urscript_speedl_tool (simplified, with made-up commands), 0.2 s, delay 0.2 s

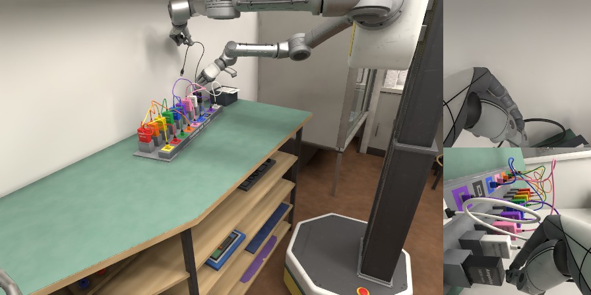R -142 424 1424, -74 66 14, -28 -10 -95, 0, tips 17 43 134, 18 58 136, 7 49 68, -11 47 60. L -161 211 1403, 39 81 43, 74 0 -67, 0, tips 19 -46 123, 20 -57 125, 7 -48 67, -11 -47 60. Base. Camera 1373, -2 48 88, 100 4 0

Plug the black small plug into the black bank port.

right: speedl(in_tool([0.009, 0.000, 0.006, -0.14, 0.05, -0.12]), a=5)
right: rq_move(254)
right: set_thumb([0.000, 0.000, 0.000])
right: set_index([0.000, 0.000, 0.000])
right: set_middle([0.000, 0.000, 0.000])
right: set_ring([0.000, 0.000, 0.000])
left: speedl(in_tool([0.001, 0.002, 0.004, 0.00, 0.00, 0.00]), a=5)
left: rq_move(254)
left: set_thumb([0.000, 0.000, 0.000])
left: set_index([0.000, 0.000, 0.000])
left: set_middle([0.000, 0.000, 0.000])
left: set_ring([0.000, 0.000, 0.000])
set_base([0.000, 0.000, 0.00])
